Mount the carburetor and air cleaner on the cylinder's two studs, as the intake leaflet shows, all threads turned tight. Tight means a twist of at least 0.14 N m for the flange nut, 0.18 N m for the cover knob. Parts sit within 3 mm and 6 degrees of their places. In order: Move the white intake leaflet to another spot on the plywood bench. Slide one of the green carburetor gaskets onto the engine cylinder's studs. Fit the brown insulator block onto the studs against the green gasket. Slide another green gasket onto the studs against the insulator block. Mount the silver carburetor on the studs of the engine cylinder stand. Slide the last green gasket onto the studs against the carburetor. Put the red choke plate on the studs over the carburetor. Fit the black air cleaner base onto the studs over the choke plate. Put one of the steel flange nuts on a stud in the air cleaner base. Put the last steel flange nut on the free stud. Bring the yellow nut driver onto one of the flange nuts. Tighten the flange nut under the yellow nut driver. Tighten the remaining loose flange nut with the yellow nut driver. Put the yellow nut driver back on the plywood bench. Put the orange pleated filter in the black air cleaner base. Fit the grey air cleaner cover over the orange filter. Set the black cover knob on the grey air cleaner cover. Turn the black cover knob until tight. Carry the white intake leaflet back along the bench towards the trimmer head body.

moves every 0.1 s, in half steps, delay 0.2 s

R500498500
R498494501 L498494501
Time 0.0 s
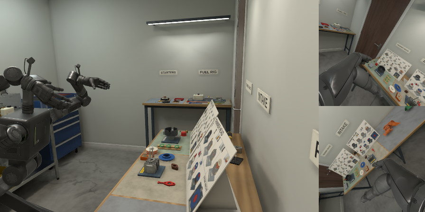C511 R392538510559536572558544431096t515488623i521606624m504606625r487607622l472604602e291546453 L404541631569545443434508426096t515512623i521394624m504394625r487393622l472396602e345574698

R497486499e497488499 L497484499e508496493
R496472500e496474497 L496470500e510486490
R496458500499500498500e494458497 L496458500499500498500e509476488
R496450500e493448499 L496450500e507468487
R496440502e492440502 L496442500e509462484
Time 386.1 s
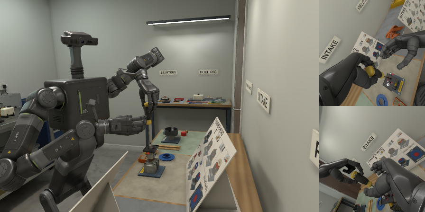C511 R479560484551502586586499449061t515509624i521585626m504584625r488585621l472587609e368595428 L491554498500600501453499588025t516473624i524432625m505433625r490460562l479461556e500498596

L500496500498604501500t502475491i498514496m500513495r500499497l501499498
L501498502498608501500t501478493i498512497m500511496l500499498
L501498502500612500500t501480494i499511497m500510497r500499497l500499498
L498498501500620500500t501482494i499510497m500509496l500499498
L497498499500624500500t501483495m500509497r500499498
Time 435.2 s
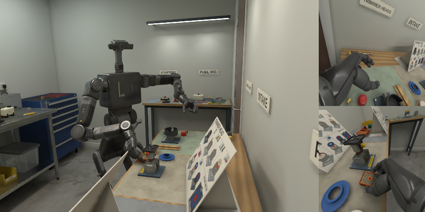C511 R482627532569569478469500405027t515518624i515575625m506544567r490541559l478541554e379608577 L556590629479557421403500526054t515488625i524418626m507418625r490459566l479461559e538541749

R498418496500478500500e481462453
R499408494500468500500e471450443
R499406494502464499500e468444442
R498402492500462500500e469436439
R499402494500460500500
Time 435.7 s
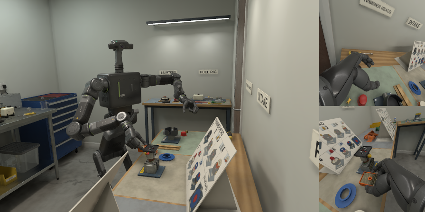C511 R481610531571569490486500401027t515518624i515575625m506544567r490541559l478541554e375599567 L556590629479557421403500526054t515488625i524418626m507418625r490459566l479461559e538541749

R499404494500460500500
R501404493502460499500
R502404495502462499500
R501404493500462500500
R500426496500470500500
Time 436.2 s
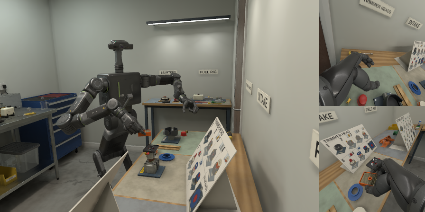C511 R482587531571569513518500402027t515518624i515575625m506544567r490541559l478541554e369583555 L556590629479557421403500526054t515488625i524418626m507418625r490459566l479461559e538541749

R499456498
hold
hold
hold
hold
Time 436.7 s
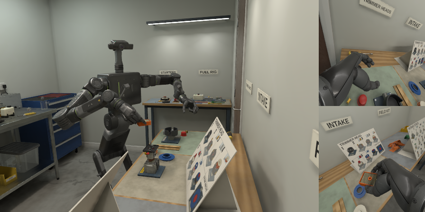C511 R482577531569569522531500405027t515518624i515575625m506544567r490541559l478541554e369577552 L556590629479557421403500526054t515488625i524418626m507418625r490459566l479461559e538541749

hold
hold
R500500500
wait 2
R498500501 B500498501
B499494505
B498487511
B497479518
B497471523
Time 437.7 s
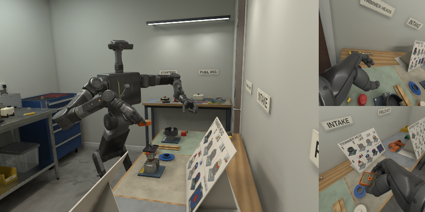C511 R482577531568570523533500406027t515518624i515575625m506544567r490541559l478541554e368577550 L554590630480557420403500524054t515488625i524418626m507418625r490459566l479461559e535541749

B496463529
B496457534
B495452540
B495447543
B494442547
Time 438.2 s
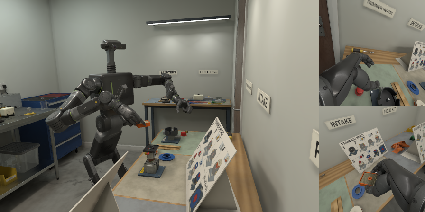C511 R481578523565569531544500410027t515518624i515575625m506544567r490541559l478541554e366577531 L541590631490557419401500513054t515488625i524418626m507418625r490459566l479461559e510541747

B494438551
B494435554
B494432556
B494429558
B494428559
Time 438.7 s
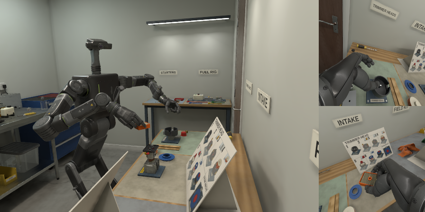C511 R481577514559569541558500418027t515518624i515575625m506544567r490541559l478541554e367577500 L522590630503557418400500496054t515488625i524418626m507418625r490459566l479461559e470541738

B494428559
B494429557
B494430557
B494433555
B495436553
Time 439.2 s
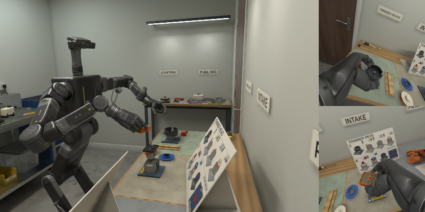C511 R483577502549569553574500432027t515518624i515575625m506544567r490541559l478541554e375577465 L500589624520557421403500475054t515488625i524418626m507418625r490459566l479461559e426541719

B495439549
B495443546
B495449542
B495455537
B495461532
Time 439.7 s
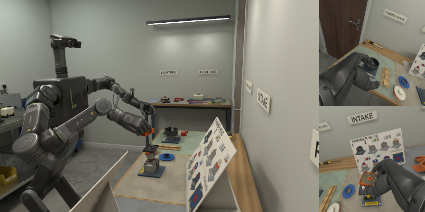C511 R488578492538569561585500447027t515518624i515575625m506544567r490541559l478541554e388577437 L481589614535558426409500458054t515488625i524418626m507418625r490459566l479461559e394541697

B496467527
B497474522
B498481515
R502498504 B499489509
hold
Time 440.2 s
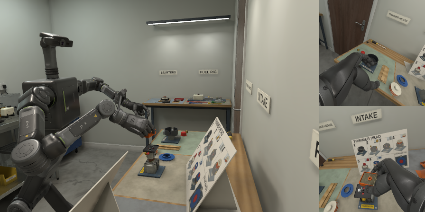C511 R490578488533569564589500454027t515518624i515575625m506544567r490541559l478541554e396577424 L474589610540558429413500451054t515488625i524418626m507418625r490459566l479461559e378541683

hold
hold
hold
hold
hold
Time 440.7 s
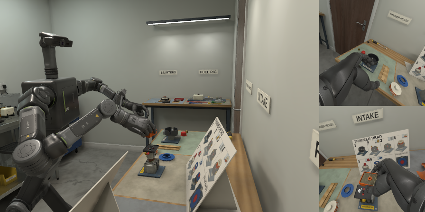C511 R491577489533569564589500454027t515518624i515575625m506544567r490541559l478541554e396577423 L474590611541557429413500450054t515488625i524418626m507418625r490459566l479461559e377541682

R494514494500488500500
R492526493500478500500
R491536491500470500500
R491534496500472500500
R496528509500480500500
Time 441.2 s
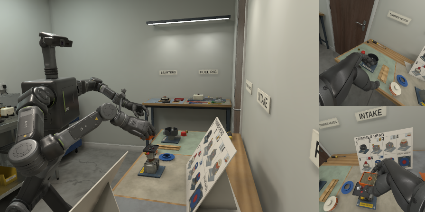C511 R490582487526570567594500465027t515518624i515575625m506544567r490541559l478541554e393576421 L474590610541557429413500450054t515488625i524418626m507418625r490459566l479461559e377541682

R502518520500488500500
R504508520
hold
hold
hold
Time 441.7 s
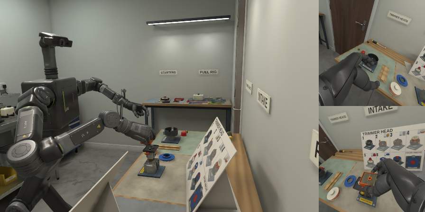C511 R489586490519570569597500474027t515518624i515575625m506544567r490541559l478541554e393577422 L474590610541557429413500450054t515488625i524418626m507418625r490459566l479461559e377541682

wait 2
R506502524502500499500
R512506546
R515512560502500499500
R514512550502502499500
R509514534
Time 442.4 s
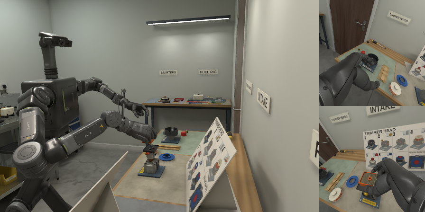C511 R491587497519569570597500474027t515518624i515575625m506544567r490541559l478541554e397581426 L474590610541557429413500450054t515488625i524418626m507418625r490459566l479461559e377541682

R504514516
hold
R498504501
hold
hold
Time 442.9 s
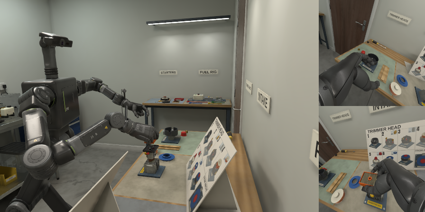C511 R492590502520568570596499474027t515518624i515575625m506544567r490541559l478541554e399584429 L474590610541557429413500450054t515488625i524418626m507418625r490459566l479461559e377541682

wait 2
R499502498
R499504498
R499508498
R499508498
R499510498
R499510498
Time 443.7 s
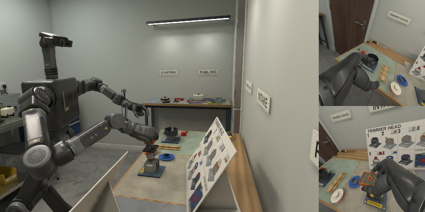C511 R492591502520568570596499474027t515518624i515575625m506544567r490541559l478541554e399585429 L474590610541557429413500450054t515488625i524418626m507418625r490459566l479461559e377541682

R500512500
R500512500
R500512500
R499512498
R499512498t499505500i501494500r500501500
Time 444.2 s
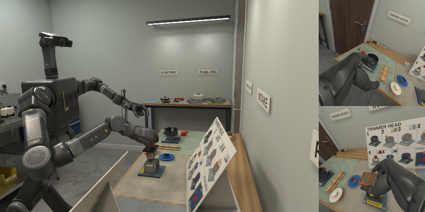C511 R492594502520568570596499474027t515518624i515575625m506544567r490541559l478541554e398586430 L474590610541557429413500450054t515488625i524418626m507418625r490459566l479461559e377541682

R499512498
R499510498
R499512498
R500510500
R500510500
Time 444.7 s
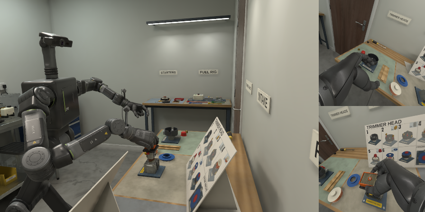C511 R492597502520568570596499474027t514517625i515574626m506544567r490542559l478541554e397587430 L474590610541557429413500450054t515488625i524418626m507418625r490459566l479461559e377541682

R500506500
R499504498t501506499
hold
hold
hold
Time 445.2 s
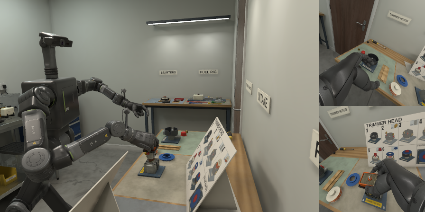C511 R492599502520568570596499474027t514517624i515574626m506544567r490542559l478541554e396588430 L474590610541557429413500450054t515488625i524418626m507418625r490459566l479461559e377541682

Lt500501500i499498500m500501500
Lt500506501i498493501m499510497
Lt500514500i495484500m498529480
Lt500520499i494481499m499535461
Lt500518498i494484497m501525456
Li496491498m501510470
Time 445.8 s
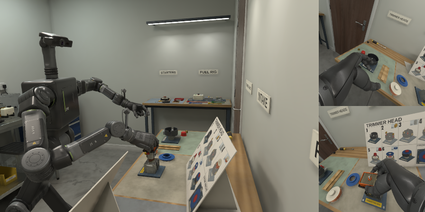C511 R492599502520568570596499474027t514517624i515574626m506544567r490542559l478541554e396588430 L474590610541557429413500450061t515501625i519403626m505446606r490459566l479461559e377541682

Lt500505499
Lm500501495
Rt502506500
Rt501503500i500497500 L508506510503492501500t500495502i499510502
Rt499500500i500500501 L522518524507480505500t500489502i499516502
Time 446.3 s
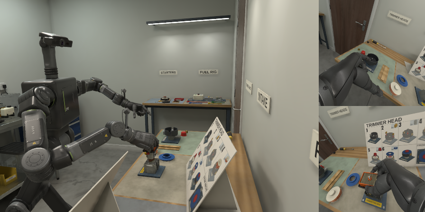C511 R492599502520568570596499474027t515517624i515574626m506544567r490542559l478541554e396587430 L474590610541557429413500450072t515512623i516394624m506457574r490459566l479461559e377541682

R498494496t499499500i500501500 L537528539511470508500t500488501i500516501
R497484490t499498500i500501500 L545534544512464509500t500488500i500510500
R495472478t500498500i500502499 L546534546512462509500i500504500
R490458465502502499500t500497500i500503500 L545534544510462510500i500502500
R480452447504508498500t500493500i500509500m500500503r500500502l500500502 L545534544511464512500t500498498
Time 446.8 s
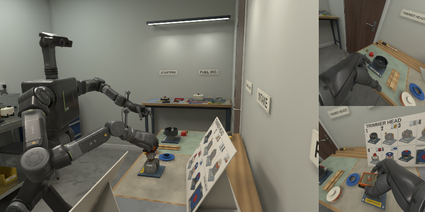C511 R492597500520568570596499474030t514515625i515576626m506544567r490542559l478541554e396586429 L482596619552565444426500432046t515496626i515413625m506457574r490459566l479461559e385542681

R469452426508514498500t501494500i500507500m500500505r500499505l501498503 L545534544511464512500t500499500i500505500
R459456408511520496500t501496500m500500506l500498503e421440439 L545532544509464513500t500487500i501516499m500500498r500500497l500500498
R453458398513526495500r500498503l501498503 L544532542508462511500t500497500i500502500m501500500r500501500l501500500
R454460404513526495500m500500503r500500502l500500502 L543532540507464512500t500500499i500495500m500500501l500500501
R458466416511522496500r500500502 L539530538507468512500t500505500e561504469
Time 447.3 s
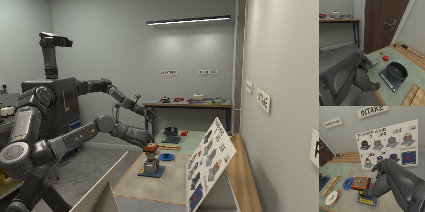C511 R485586482530563571592499461040t515509625i515584626m506544573r490540564l478539557e382574417 L494605631558574466449500414033t515488625i516424625m506457573r490460565l479461558e399544676

R465470432510518497500l500500501e429438470 L537528539507470512500i500495500e554500473
R477480458506512499500l500500501 L541528541505468513500t500501500e555502467
R489490481 L546532543505466513500e558510461
L551538543503466514500e562516455
L553542539502468512500e562518450
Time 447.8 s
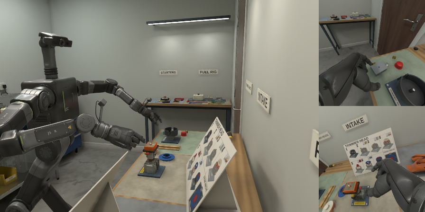C511 R478580469541557571586500450040t515509625i515584626m506544574r490540566l478539559e368562411 L503613641557581485474500403042t515493624i515414625m506457575r490460566l478461560e413546668

L549542528501476511500
L540536515501486506500
L523522505
L508510502
hold
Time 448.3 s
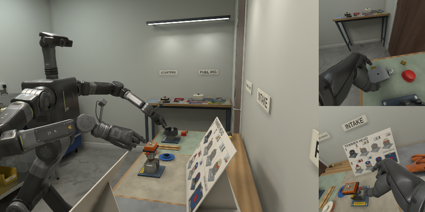C511 R479580468541558571586501450040t515509625i515584626m506544574r490540566l478539559e368562411 L514622647552585495491500400042t515493624i515414625m506457575r490460566l478461560e424550659

hold
L498496501
R498498501
hold
R496496502 L499496503
R497496504 L498496505
hold
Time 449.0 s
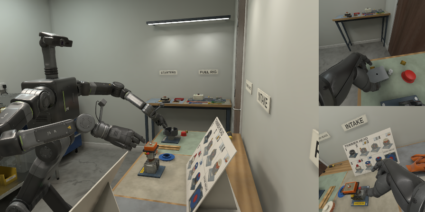C511 R479580468541558571586500450040t515509625i515584626m506544574r490540566l478539559e368562411 L514622647552585495490500400042t515493624i515414625m506457575r490460566l478461560e424550658

hold
hold
L514512497
L529524495
L535530492
L527526495
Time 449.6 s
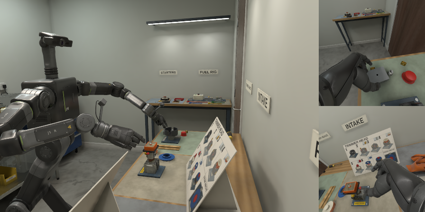C511 R478580469541558571586500450040t515509625i515584626m506544574r490540566l478539559e368562411 L516623647553585495490500400042t515493624i515414625m506457575r490460566l478461560e425552656

L517520498
L507516501501498497500
hold
hold
L498498501500500500500
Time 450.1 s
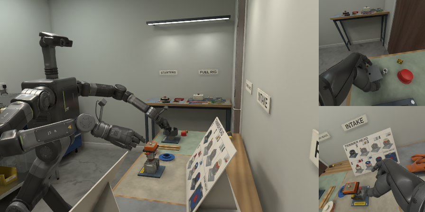C511 R479580469541558571586501450040t515509625i515584626m506544574r490540566l478539559e368562411 L521629646553585495491500400042t515493624i515414625m506457575r490460566l478461560e428555652

L498498501t500497500i500503500
Lt500495500i500505500
Lt500495500
Lt500495500i500505500
Lt500496500i500505500
Lt500496500
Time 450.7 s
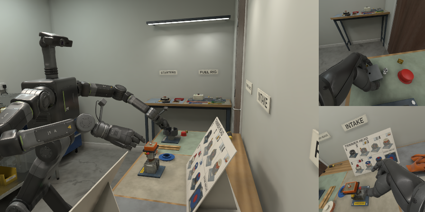C511 R479580469541558571586501450040t515509625i515584626m506544574r490540566l478539559e368562411 L521629646553585495491500400036t515489624i515419625m506457575r490460566l478461560e429555652

Lt500501500i500501500
Lt500496500i500505500m500500499r500499499l501500499
Lt501492499i501509499m500500497r500500497l501500497
Li501508499
Lt501490499i501509499m500500497r500500497
Lm500500497r500500497l501500498
Lm500500497l501500498
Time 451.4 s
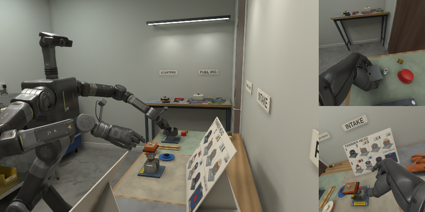C511 R479580469541558571586501450040t515509625i515584626m506544574r490540566l478539559e368562411 L521629646553585495491500400031t515486624i515423625m506457571r491460563l479461557e428555652

Lm500500497r500500497l500500498
Lm500500497r500500497l500500498
hold
Lm500500497r499499497l500499498
hold
Lm500500497l500499498
L497498499
Lm500499498r500499499l500499499
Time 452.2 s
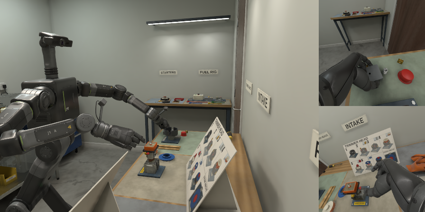C511 R479580469541558571586501450040t515509625i515584626m506544574r490541566l478539559e368562411 L521629646553585495491500400031t515486624i515422626m506456564r490460557l479459552e429555652

hold
hold
L498490501r500498499
L496480502
L486462499500502500500e490472519
L468450492500506500500
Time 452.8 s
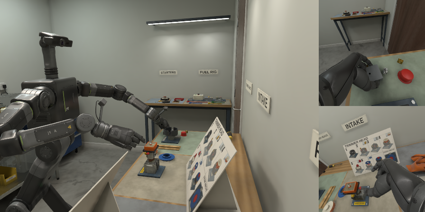C511 R479580469541558571586501450040t515509625i515584626m506544574r490540566l478539559e368562411 L521627646553585495491500400032t515486624i515422626m506455563r490457556l478458551e428555652

L444444473500514500500
L427448454500524500500
L416454434500530500500
L414460422500536500500e452474545
L418466413500538500500e463478532
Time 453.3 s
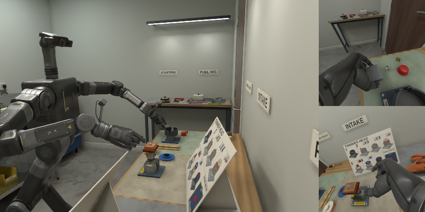C511 R479580469541558571586500450040t515509625i515584626m506544574r490540566l478539559e368562411 L508617638552585489478501402032t515486624i515422626m506455563r490457556l478458551e420547663

L425470409498542501500e470484524
L431470403498542501500e477488517
L435470403498542501500e485490510
L442470399500544500500e496490502
L449470398500544500500e505488497
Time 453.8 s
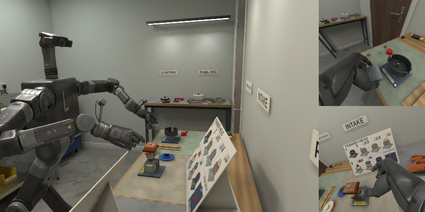C511 R478580469541558571586500450040t515509625i515584626m506544574r490540566l478539559e368562411 L490609616546585472448500414032t515486624i515422626m506455563r490457556l478458551e413543668

L458470398500544500500
L464468397500544500500
L472470395498544501500
L478470393498542501500e538482470
L486470391498542501500
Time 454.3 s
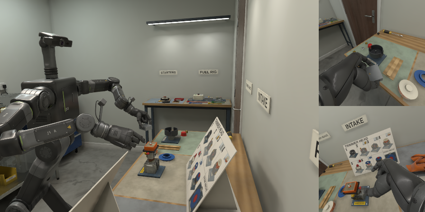C511 R478580469541558571586500450040t515509625i515584626m506544574r490540566l478539559e368562411 L480602591533585459422501438032t515486624i515422626m506455563r490457556l478458551e416541666

L492468390500544500500
L500470388500544500500
L506468390500544500500e548478446
L515468389500542500500e551472440
L522468390500542500500e550468434
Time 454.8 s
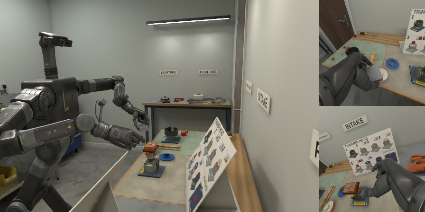C511 R479580469541558571586500450040t515509625i515584626m506544574r490540566l478539559e368562411 L478596564517585450405500469032t515486624i515422626m506455563r490457556l478458551e428537655

L528470389500542500500e549472427
L534470388498542501500e546470422
L541470388497542499500e544472414
L547470390499540498500e540470410
L549474398499534498500e535472406
